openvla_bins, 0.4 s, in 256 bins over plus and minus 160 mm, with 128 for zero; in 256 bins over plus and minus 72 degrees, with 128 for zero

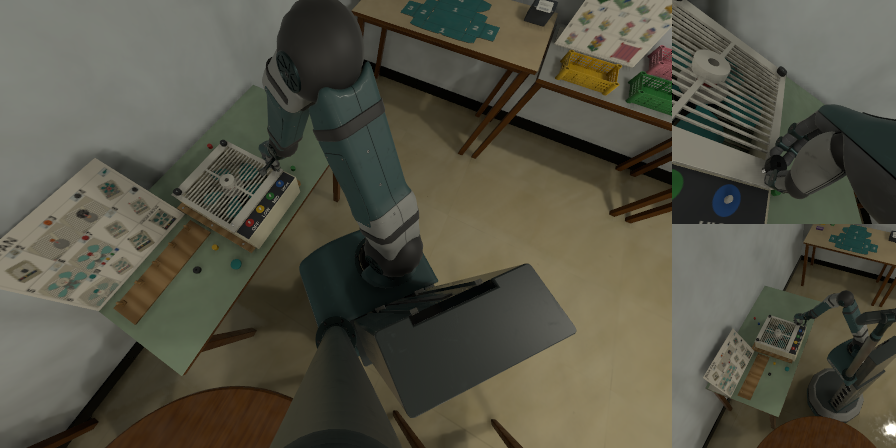R -223 -212 814, 0 36 93, -65 -71 28, 15, tips 15 31 124, 25 60 126, 6 62 125. Base. Camera 1573, 0 -36 -93

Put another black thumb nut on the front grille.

128 131 136 128 128 128 1 128 128 128 128 128 128 128 128 128 128 128 128
